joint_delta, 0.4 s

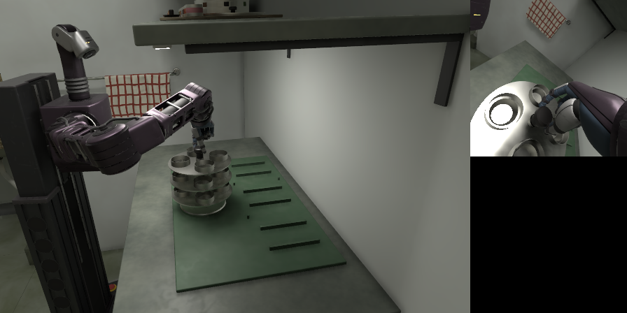R joints 104 53 -87 110 123 -69 -32, 417 -93 1062, 0 0 -100, 2 100 0, 9, tips -2 23 105, 27 52 106, 6 37 59, -8 34 53, -18 34 47. Torso joints 622. Base. Camera 499 -1017 1424, 3 92 -39, 100 -4 -3

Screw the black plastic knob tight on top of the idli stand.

R500500500500500500500491t511505499i492493497m500500500r500500500l501500499 B500500500
